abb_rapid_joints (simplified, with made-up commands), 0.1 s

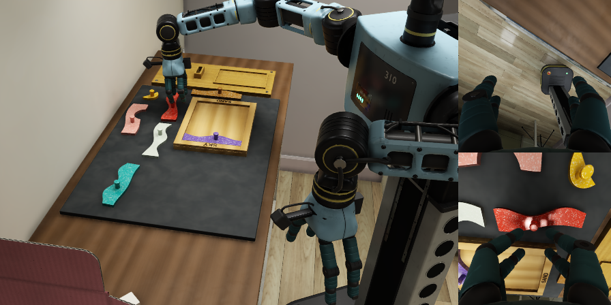R joints 72 80 -86 65 94 -82 97, 401 -596 66, -10 4 -99, -37 -93 0, 32, tips 19 -24 131, 19 24 131, -19 24 131, -19 -24 131. L joints -23 119 30 113 117 -84 124, 416 317 264, 0 0 -100, 0 -100 0, 112, tips 19 66 131, 19 -66 131, -19 -66 131, -19 66 131. Torso joints 741. Base. Camera 748 773 858, -29 -76 -58, -94 34 2
T_ROB_R: MoveAbsJ [72.2,79.9,-86.4,65.4,93.9,-81.9,96.6], v10, fine, tool0;
T_ROB_R: g_MoveTo 32.2;
T_ROB_R: Set_thumb [18.8,-24.2,131.2];
T_ROB_R: Set_index [18.6,24.3,131.0];
T_ROB_R: Set_middle [-18.6,24.3,131.2];
T_ROB_R: Set_ring [-18.6,-24.2,131.1];
T_ROB_L: MoveAbsJ [-22.5,119.1,30.1,112.5,116.5,-83.9,124.4], v10, fine, tool0;
T_ROB_L: g_MoveTo 111.7;
T_ROB_L: Set_thumb [18.6,66.1,131.0];
T_ROB_L: Set_index [18.6,-66.1,131.0];
T_ROB_L: Set_middle [-18.6,-66.1,131.0];
T_ROB_L: Set_ring [-18.6,66.1,131.0];
Set_torso [741.1];
Set_base [0.0,0.0,0.0];

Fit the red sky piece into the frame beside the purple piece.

T_ROB_R: MoveAbsJ [71.8,80.0,-86.5,65.7,93.8,-81.3,96.8], v30, fine, tool0;
T_ROB_R: g_MoveTo 32.5;
T_ROB_R: Set_middle [-18.6,24.4,131.2];
T_ROB_R: Set_ring [-18.6,-23.6,131.2];
Set_base [-0.1,-0.1,0.0];
